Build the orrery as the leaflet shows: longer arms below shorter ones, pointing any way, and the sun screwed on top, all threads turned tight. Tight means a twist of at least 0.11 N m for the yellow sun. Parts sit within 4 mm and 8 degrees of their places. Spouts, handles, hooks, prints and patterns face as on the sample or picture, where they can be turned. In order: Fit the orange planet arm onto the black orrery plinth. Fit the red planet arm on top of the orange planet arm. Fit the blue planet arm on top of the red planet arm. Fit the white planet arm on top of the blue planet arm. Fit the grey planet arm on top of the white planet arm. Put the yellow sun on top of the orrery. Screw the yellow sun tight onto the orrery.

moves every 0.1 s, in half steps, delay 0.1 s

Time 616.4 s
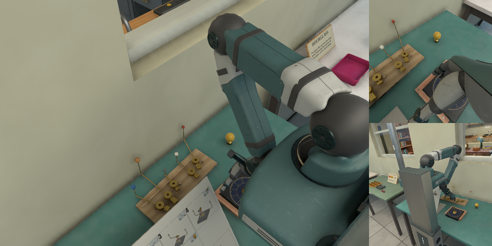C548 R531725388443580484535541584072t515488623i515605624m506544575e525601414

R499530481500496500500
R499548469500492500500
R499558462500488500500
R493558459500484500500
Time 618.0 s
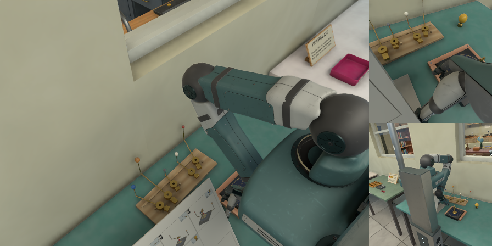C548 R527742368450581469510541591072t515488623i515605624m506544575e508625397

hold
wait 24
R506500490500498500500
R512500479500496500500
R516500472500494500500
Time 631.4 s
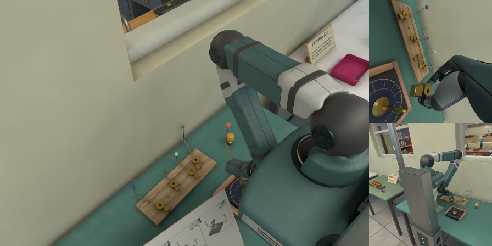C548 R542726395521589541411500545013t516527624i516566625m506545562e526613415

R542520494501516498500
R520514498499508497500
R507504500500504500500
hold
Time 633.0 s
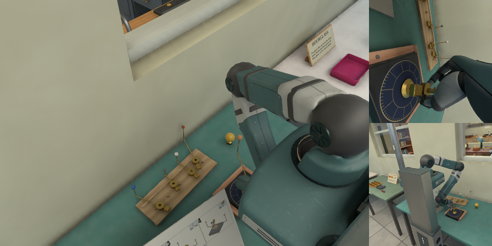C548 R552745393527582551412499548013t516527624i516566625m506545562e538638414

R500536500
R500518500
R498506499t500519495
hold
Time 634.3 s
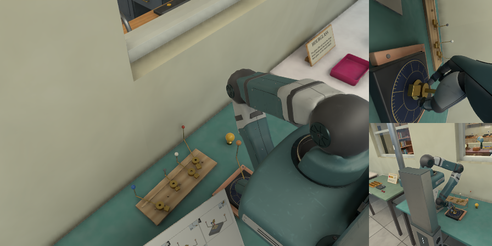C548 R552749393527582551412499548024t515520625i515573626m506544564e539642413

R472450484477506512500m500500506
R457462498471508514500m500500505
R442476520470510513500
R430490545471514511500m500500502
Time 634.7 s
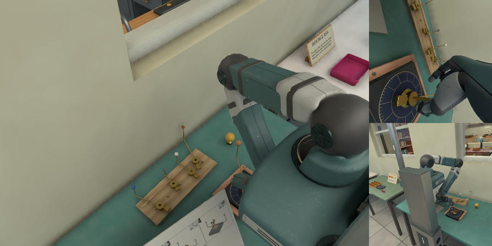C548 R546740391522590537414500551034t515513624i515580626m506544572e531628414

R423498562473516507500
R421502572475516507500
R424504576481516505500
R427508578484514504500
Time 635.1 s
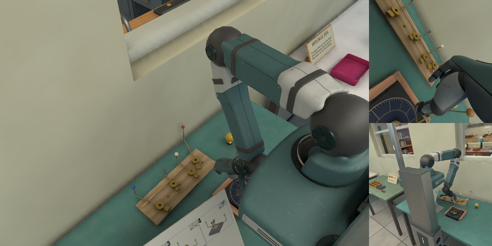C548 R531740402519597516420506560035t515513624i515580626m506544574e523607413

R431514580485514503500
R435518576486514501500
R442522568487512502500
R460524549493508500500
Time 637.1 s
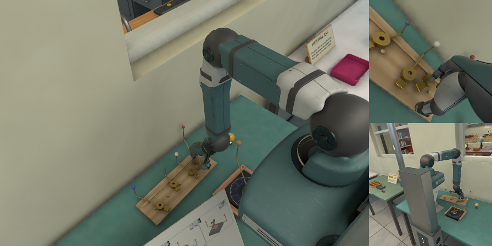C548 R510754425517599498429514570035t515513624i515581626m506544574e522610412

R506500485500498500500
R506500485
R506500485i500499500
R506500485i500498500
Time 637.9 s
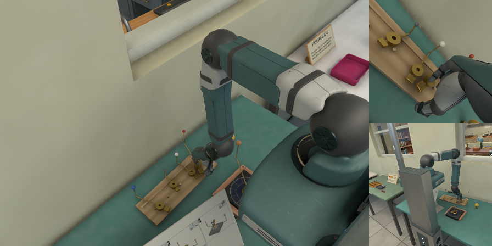C548 R512754420517599499428513568034t515513624i515580625m506544574e521610411

R499486502500498500500
R496480502507490500500i500501501
R493482505513482498500
R489488507518476497500
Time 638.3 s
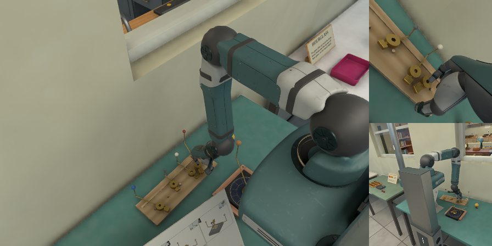C548 R512751420518598503425512565034t515513624i515580625m506544574e520608411

R486492508523472497500
R487496506523472497500
R489496507524474495500
R489496507525474496500
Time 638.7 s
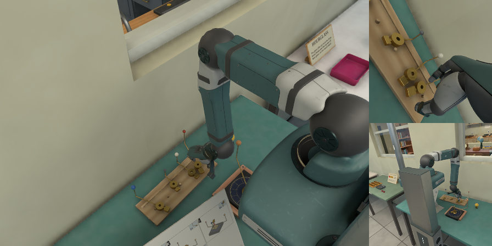C548 R509749423518596522414505550035t515513624i515580626m506544574e519608410

R489496507525474496500
R490496506524476495500
R493498505519482495500
R495498504511490497500
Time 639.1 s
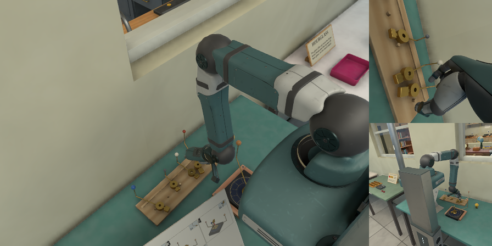C548 R507748425516590542406500534035t515513624i515580626m506544574e517612408

hold
R498500499
hold
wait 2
R500518500t500505500i500495500
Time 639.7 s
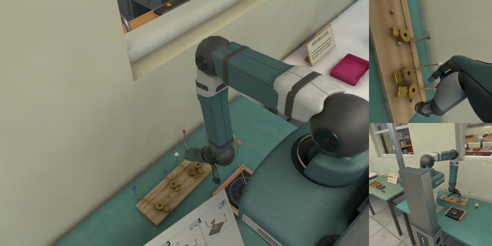C548 R506748425515588545405500531035t515513624i515580626m506544574e517613408

R500538500
R500542500t500505500i500495500
R500536500t500504500i500494500
R500524500t500504500i500494500
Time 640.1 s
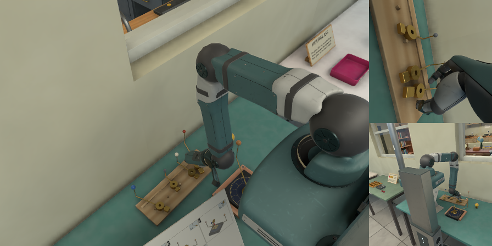C548 R506754425515588545405500531028t515517624i515576626m506544574e517619407

R501514498t500504500i500494500
R501506498t500504500i500494500
Rt500504500i500494500
Rt500505500i500499500
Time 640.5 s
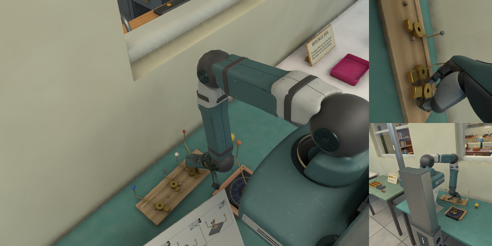C548 R506758425515588545405500532020t515522624i515569626m506544574e518622407

Rt500502500
Rt500506499i501491498m500500499
Rt501510497i502486496m500500497
Rt500508498i501489497
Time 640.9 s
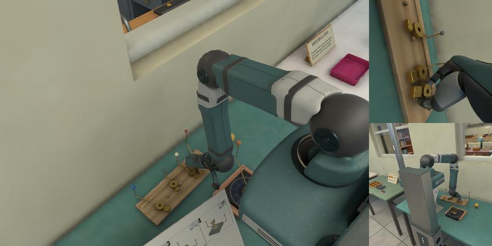C548 R506758425515588545405500532015t515525625i515566626m506544573e518622407

Rt500509498i501490498m500500497
R500498500m500500497
R501482498m500500497
R505464496m500500497
R521448480
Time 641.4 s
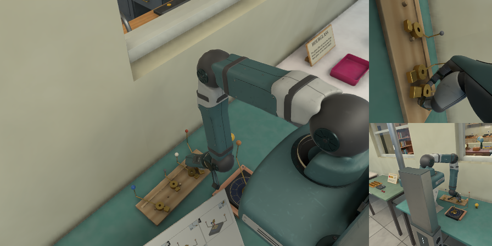C548 R506756425515588545405500532015t515524624i515564626m506544569e518621407

R541440461500502500500t501511498m500500497
R555442449500504500500t501513497i502488496m500500497
R562446444500504500500t501515496i502486495m500500497
R567450444500506500500t501517496i502484495m500501498
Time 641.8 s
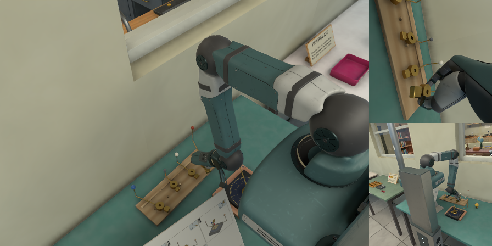C548 R514744418515588544406500533015t515524624i515564626m507544565e518612409

R570452443500506500500t501519495i502482494m500501498
R571454444500508500500t501520494i503480493
R574454448500510500500
R576456452500514500500
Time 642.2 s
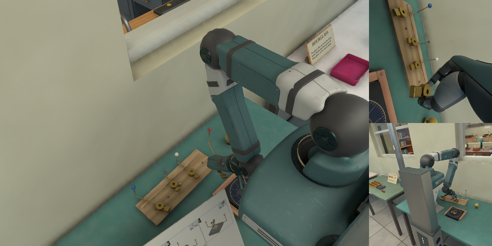C548 R528734405517588543407500537015t516525624i515564625m507545563e520609411

R579462455500518500500
R580476465501522498500
R574494476501524498500
R549516487500518500500
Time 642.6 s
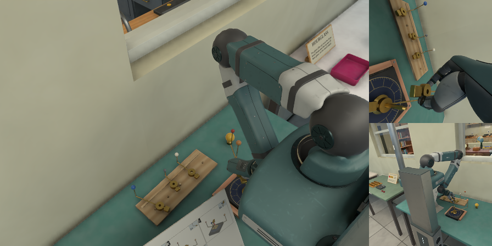C548 R545726395523588541413500549014t516525624i515564625m507545563e530614417

R524528495500510500500
R507520500
R502506501
hold
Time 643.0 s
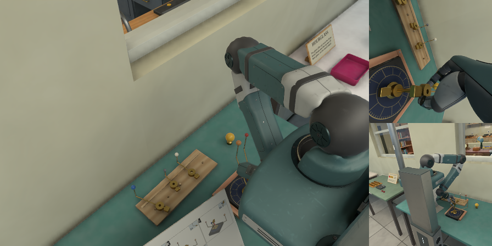C548 R552730393526588539418500557014t516525624i515564625m507545563e537621419

hold
R500508500
R500516500
R500520500503500499500
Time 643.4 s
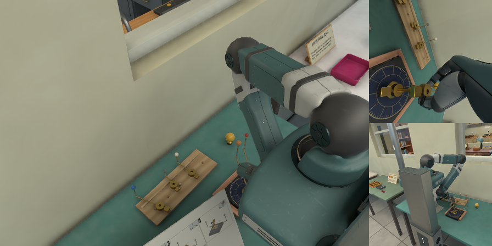C548 R552731394526588539418500557014t516525624i515564625m507545563e537622419

R500520500
R500528500503496499500
R499538497505494496500
R499548497507492495500
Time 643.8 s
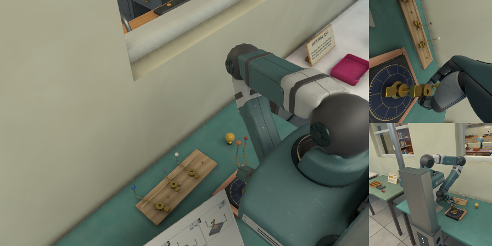C548 R552735394526588540417499556014t516525624i515564625m507545563e538627418

R501552498507492495500
R501546498505494496500
R500534500
R500518500
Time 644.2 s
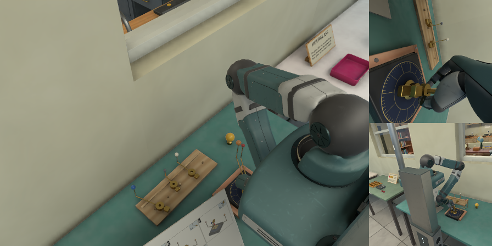C548 R552746393527585546414500551014t516526624i515564625m507545563e539637415

hold
hold
Rt500514496i503485495
R500498500t500505499i501495499
R500496500t500499500i500501500
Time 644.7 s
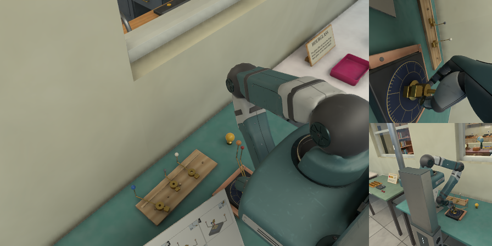C548 R552748393527585546414500551014t516526624i515564625m507545563e539638414

R500492500t500497500i499503500
R500476500t500495500i500505500
R499456502499502502500t500486500i500516499m500499505
R495434504492508507500t500490500i501513500m500499506
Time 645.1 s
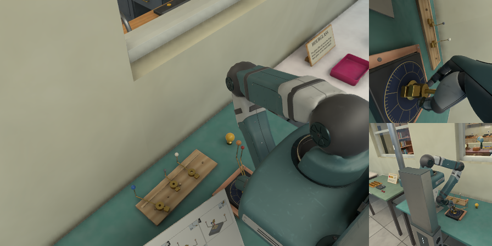C548 R552746393527585546414500551020t516522624i515568626m507545563e538637415

R488422509484516512500t500495500i500508500m500500506
R471428518480518519500m500500506
R454444524478520522500m500500505
R435466529479518525500m500499504
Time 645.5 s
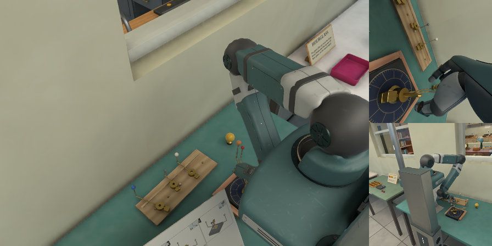C548 R549731395523591535419498559035t515513624i515581626m507544570e535619419

R422486531481516526500
R410504529481514526500
R404518523480514527500
R401526515480516527500
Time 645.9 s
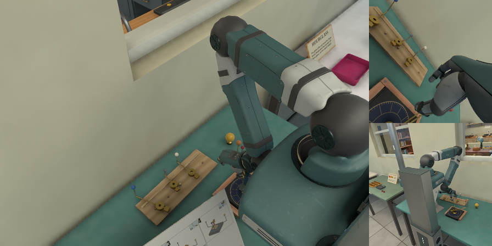C548 R532728401509598518428494569034t515513624i515581626m507543574e525603414

R400530509480516527500
R402532501478516526500
R407534493478516526500
R412534484481516526500
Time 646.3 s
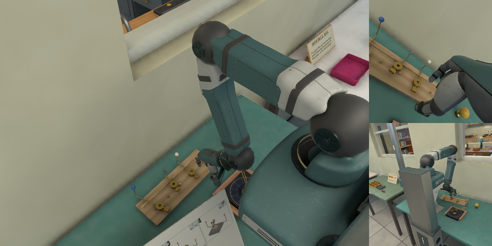C548 R510734403491600502438492578034t515513624i515581626m507543574e514602406

R418532478481516526500
R425530473480516527500
R433526468480516527500
R440526463481514528500
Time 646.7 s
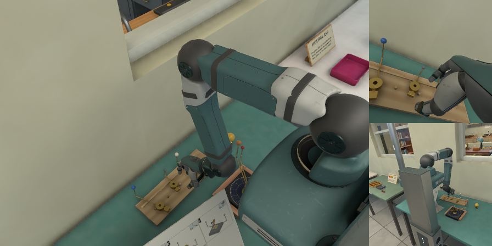C548 R494740399474596491448494585034t515513624i515581626m507543574e505609396

R447524460481514528500
R453520457480514530500
R460518456482512531500
R472514461484508528500
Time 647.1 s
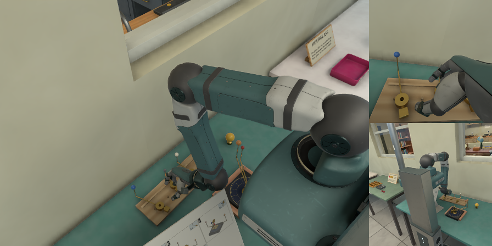C548 R479746389450585481460498592034t515513624i515581626m507543574e500619387

R482510467487506523500
R490506481492504514500
hold
hold
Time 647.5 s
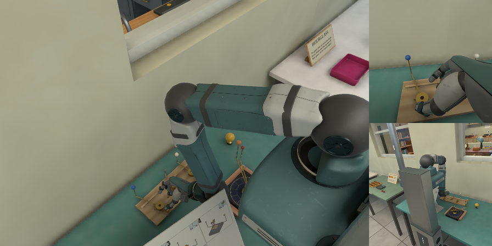C548 R474748382436573476465500594034t515513624i515581626m507543574e498627381

hold
R490518497500496500500t500505500i500495500
R481536493
R485540494500496500500i500495500
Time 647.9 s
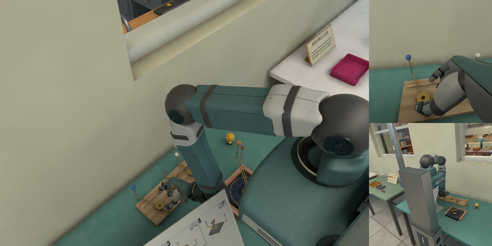C548 R473750382436573476465500593033t516514624i515580626m507543574e498628380

R493536496t499504500i500494500
R498526499i500494500
R499514502t500504500i500494500
Rt500504500i500494500
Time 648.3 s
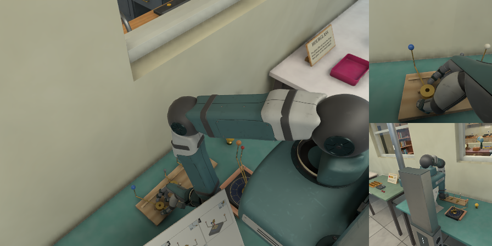C548 R471757381437573474463500593023t515519624i515572626m507543574e499635377

Rt500504500i500499500
R502500501t500504500i500501500
Rt500504500
Rt500504500
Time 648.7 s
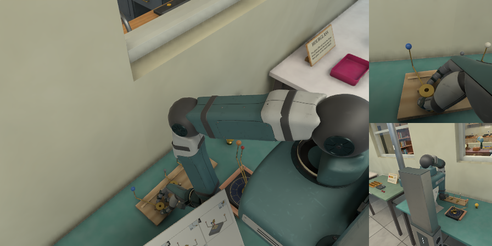C548 R471758381437573475463500593018t515523624i515569626m507543574e499636378

Rt500505500
Rt500501500i500498500
Rt500505498i501492498m500500499
Rt500508498i501489498m500500497
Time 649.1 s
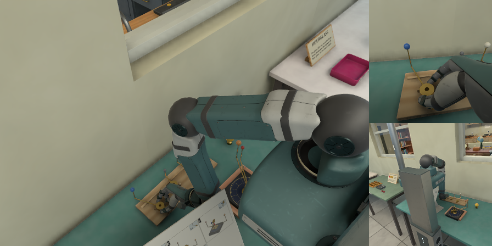C548 R471758381437573475463500593015t515527625i515570626m507543574e499636378

hold
R500496500m500500497
R499482502t501508498m500500497
R499462506i501492498m500500497
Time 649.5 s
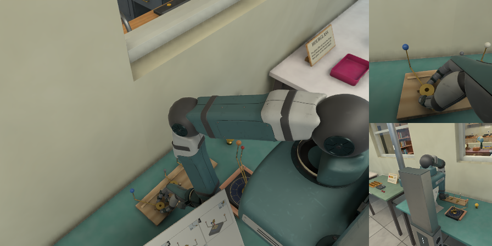C548 R471758381437573475463500593014t515527624i515568626m507543571e499635378

R507440520500506500500m500500497
R518426536500510500500t501509498i501491498m500500497
R542430547500516500500t502511497i502489497m500500497
R562442552500522500500t502513496i502487496m500500497
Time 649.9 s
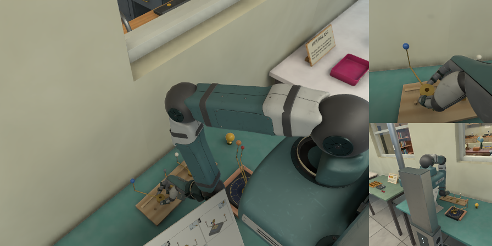C548 R473746386436574477467500594013t515527624i515567626m507543567e498624382

R575456550500524500500t502515496i502485496
R583464548500526500500t502517495i502484495m500501498
R591470543500526500500t502519494i502482494
R594476538502528501500t502519495m500501499
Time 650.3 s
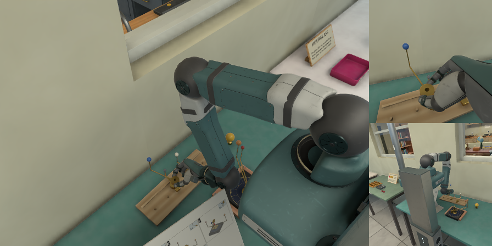C548 R488736397433574488483500599013t515528624i515567625m507544564e505617395

R597482535502530501500
R599484532500530500500
R600484527500532500500
R602488524500534500500
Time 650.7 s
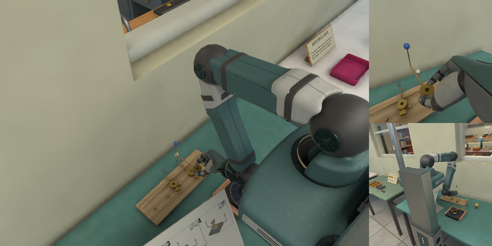C548 R508731405432573503505500600013t515528624i515567625m507545563e518618408

R599490520500534500500
R589490517500532500500
R569494512500524500500
R547496506501516498500
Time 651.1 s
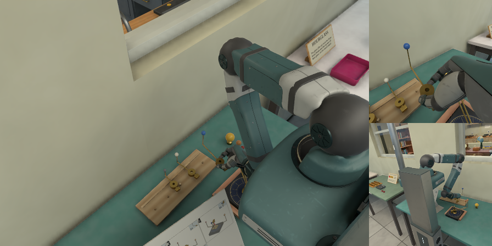C548 R529728410435573519529500596013t515528624i515567625m507545563e535620418

R524498502501508498500
R508500502500504500500
R502500501
hold
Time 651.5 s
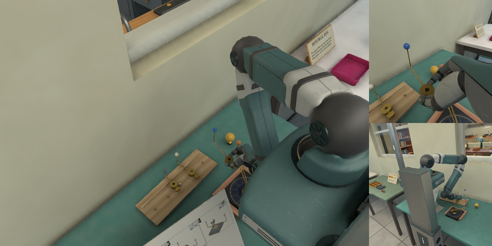C548 R535728411437574524536500593013t515528624i515567625m507545563e541621421

B499500500
B490500500
B475500500
B461500500
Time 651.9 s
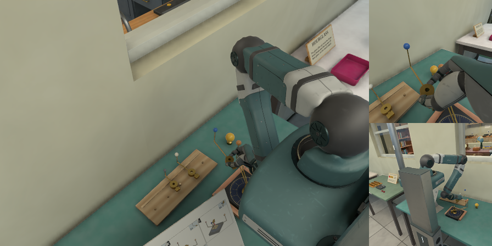C548 R536728411437573524536500593013t515528624i515567625m507545563e542621420

B453500500
B453500500
B463500500
B479500500
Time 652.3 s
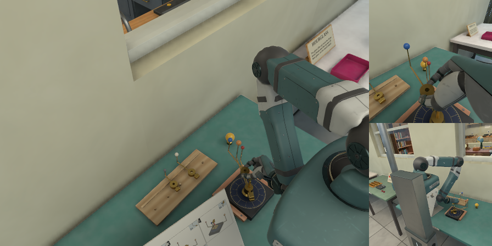C548 R550728396437573525536500593013t515528624i515567625m507545563e555621407

hold
hold
hold
hold
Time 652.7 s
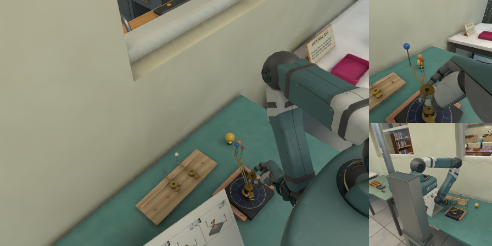C548 R553728393437573524536500593013t515528624i515567625m507545563e559622403

hold
hold
hold
hold
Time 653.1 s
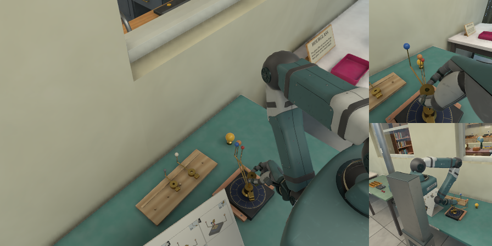C548 R553728393437573524536500593013t515528624i515567625m507545563e559621403

hold
R500508500
R499516502499498497500
R501520503
